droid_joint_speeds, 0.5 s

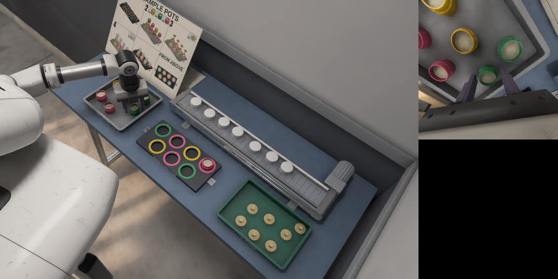R joints -70 97 90 113 84 88 94, 680 106 31, 0 0 -100, 68 -73 -1, 50. Torso joints 625. Base. Camera 39 -418 1004, 54 18 -82, 42 -91 8

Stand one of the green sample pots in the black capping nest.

[0.00, 0.00, 0.00, 0.00, 0.00, 0.00, 0.00, 0.99, 0.000, 0.000, 0.000, 0.000]
